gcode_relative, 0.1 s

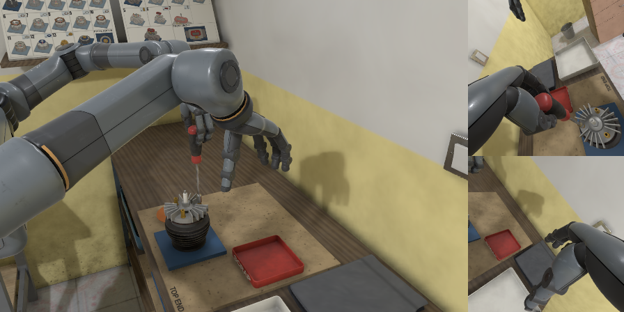R 514 -333 419, 0 1 -100, 94 35 0, 96, tips 17 -13 122, 29 106 123, 6 107 125, -18 107 121. L 549 16 352, 0 1 -100, -24 97 1, 24, tips 16 -27 123, 25 -68 124, 6 -65 124, -13 -40 66. Base. Camera 222 -862 738, 40 81 -43, 89 -45 -2

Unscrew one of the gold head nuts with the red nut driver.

T2 G91 G1 X0.0 Y0.0 Z0.0 A0.2 B0.1 C10.4 S9.3
T2 M100 (thumb) 0.3 -2.9 -0.6
T2 M100 (middle) 0.0 1.2 -0.8
T2 M100 (ring) 0.0 0.0 -0.9
